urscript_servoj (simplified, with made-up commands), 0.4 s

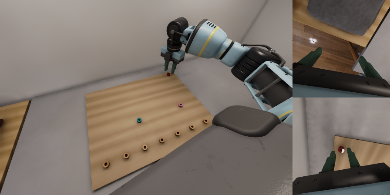R joints 107 53 -66 79 -101 99 -82, 588 -408 44, 0 0 -100, -96 -27 0, 34. L joints 65 108 -20 115 -71 96 -162, 352 507 181, 0 0 -100, 0 -100 0, 110. Torso joints 323. Base. Head -30 50. Camera 207 -38 419, 56 -32 -77, -50 -87 0
right: servoj([1.8760, 0.9221, -1.1599, 1.3746, -1.7689, 1.7303, -1.4370])
right: rq_move(176)
left: servoj([1.1332, 1.8821, -0.3479, 1.9993, -1.2326, 1.6703, -2.8347])
left: rq_move(0)
set_torso([0.323])
set_base([0.000, 0.000, 0.0000])
set_head([-0.5230, 0.8742])

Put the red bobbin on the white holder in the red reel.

right: servoj([1.8421, 0.9208, -1.1681, 1.3695, -1.7816, 1.6916, -1.4412])
set_head([-0.5220, 0.8740])
